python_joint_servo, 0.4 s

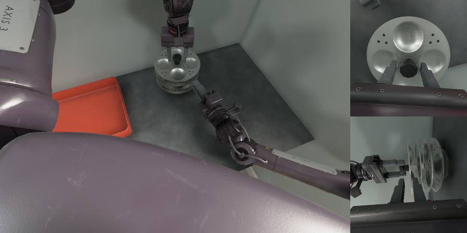R joints 45 39 -100 107 39 -9 -44, 486 66 883, 69 73 -2, -1 -1 -100, 17. L joints 105 26 -114 75 -77 17 155, 575 172 904, 0 0 -100, -28 96 0, 49. Torso joints 679. Base. Camera 115 20 1368, 41 14 -90, 33 -94 0
right.servo_j([0.786, 0.680, -1.746, 1.865, 0.679, -0.161, -0.771])
right.gripper.move(0.017)
left.servo_j([1.829, 0.452, -1.982, 1.310, -1.342, 0.297, 2.700])
left.gripper.move(0.049)
torso.move(0.679)
base.move(0.000, 0.000, 0.000)

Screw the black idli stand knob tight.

right.servo_j([0.788, 0.682, -1.745, 1.869, 0.676, -0.164, -0.771])
left.servo_j([1.849, 0.445, -2.015, 1.314, -1.322, 0.322, 2.700])
left.gripper.move(0.001)
torso.move(0.677)
